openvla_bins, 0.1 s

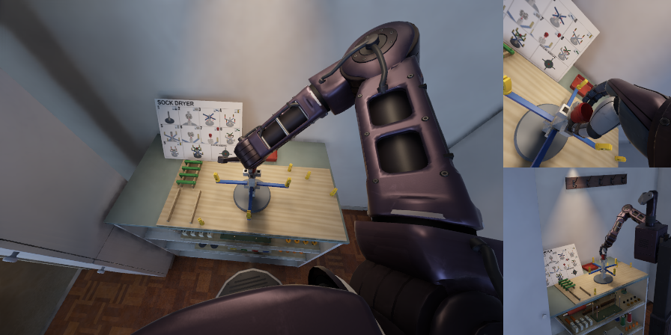R 2 -5 589, 1 61 80, 15 -79 60, 41, tips 13 12 104, 20 66 105, 6 65 105, -8 35 49, -19 34 45. Base. Camera 707, 0 -60 -80

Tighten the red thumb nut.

128 127 128 129 106 98 131 128 128 128 128 128 128 128 128 128 128 128 128 128 127 129 128 128 128
